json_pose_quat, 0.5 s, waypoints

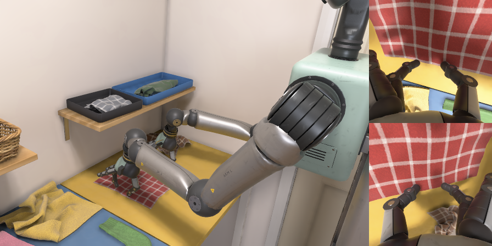R 665 -125 826, 25 0 -97, 97 3 25, 44, tips 0 -31 145, 23 103 129, 0 30 146, -23 102 129. L 654 126 826, 24 1 -97, -97 -4 -24, 43, tips 0 31 145, 23 -102 129, 0 -30 146, -23 -102 130. Base. Camera -24 854 1549, 47 -79 -41, -84 -54 8
{"right": {"position": [0.665, -0.125, 0.826], "rotation": [0.090, 0.692, 0.711, 0.091], "gripper": 0.044, "thumb": [0.000, -0.031, 0.145], "index": [0.023, 0.103, 0.129], "middle": [0.000, 0.030, 0.146], "ring": [-0.023, 0.102, 0.129]}, "left": {"position": [0.654, 0.126, 0.826], "rotation": [0.085, -0.717, 0.687, -0.084], "gripper": 0.043, "thumb": [0.000, 0.031, 0.145], "index": [0.023, -0.102, 0.129], "middle": [0.000, -0.030, 0.146], "ring": [-0.023, -0.102, 0.130]}, "base": [0.000, 0.000, 0.000]}

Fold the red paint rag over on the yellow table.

{"right": {"position": [0.663, -0.125, 0.824], "rotation": [0.091, 0.692, 0.710, 0.091], "gripper": 0.045, "thumb": [0.000, -0.033, 0.145], "index": [0.023, 0.103, 0.130]}, "left": {"position": [0.652, 0.126, 0.823], "rotation": [0.088, -0.717, 0.686, -0.086], "gripper": 0.046, "thumb": [0.000, 0.034, 0.146], "ring": [-0.023, -0.103, 0.129]}}
